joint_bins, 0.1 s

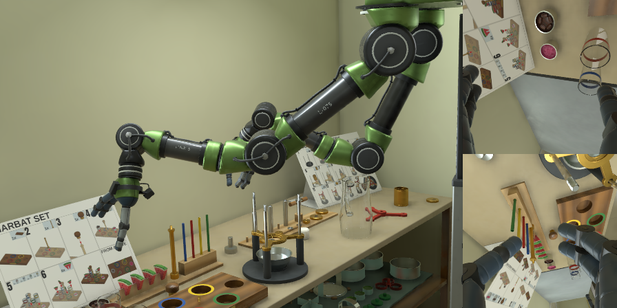R joints -21 19 101 -14 -81 -126, 614 4 279, 11 37 -92, -90 44 7, 40, tips 0 -29 145, 12 28 147, -12 28 147. L joints 20 45 58 -27 -101 -46, 729 506 275, 47 14 -87, -80 49 -35, 126, tips 0 75 145, 12 -74 147, -12 -74 147. Torso joints 752. Base. Camera -222 1636 744, 45 -87 -20, -89 -45 -5

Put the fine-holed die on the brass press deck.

137 132 123 127 127 136 84 128 128 128 128 128 128 128 128 128 128 128 128 128 128 128 255 128 128 128 128 128 128 128 128 128 128 128 128 128
